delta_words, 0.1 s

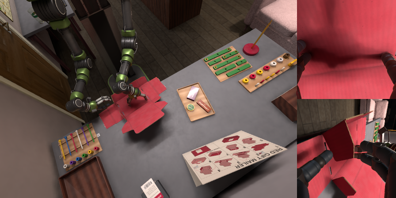R -404 946 420, 75 47 47, 37 -88 29, 44, tips 0 -32 146, 12 30 146, -12 30 146. L -200 1016 443, 3 99 -12, 96 1 29, 119, tips 0 68 145, 12 -71 145, -12 -66 147. Base. Camera 1813, -10 91 41, 99 11 0

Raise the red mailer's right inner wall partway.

R left 50 down 19 near 2 tipaway 3 cw 5 tipright 4 open 1t500499500i500501500m500501500 L down 8 away 3 tipright 1 close 3t500499500i500505502m500501500 B500500500
